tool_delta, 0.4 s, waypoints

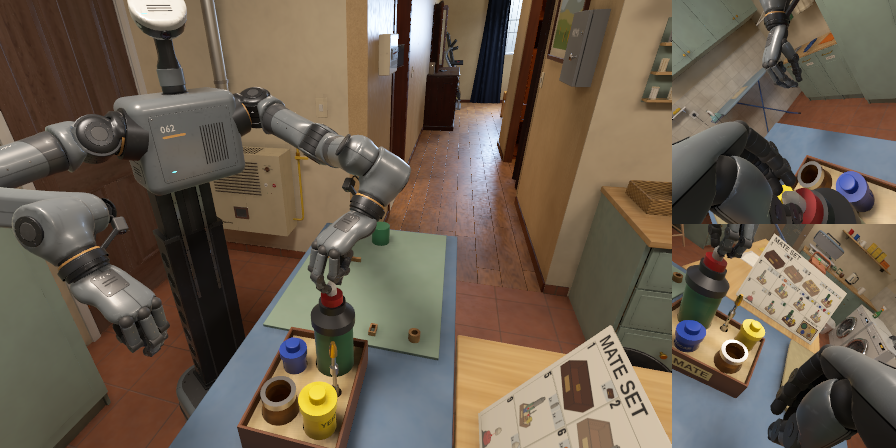R -314 419 429, 0 100 0, 89 -1 -46, 5, tips 16 36 124, 24 58 125, 6 58 125, -13 40 66. L -25 403 551, -11 99 -10, 73 14 67, 17, tips 16 -29 124, 25 -63 125, 6 -64 124, -13 -40 67. Base. Camera 663, -2 46 89, 100 4 0

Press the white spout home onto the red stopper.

R500500500500500500501t500500500i500500500m500500500r500500500 L500500500500500500496t500500500i499509500m500500500r500500500 B500500500
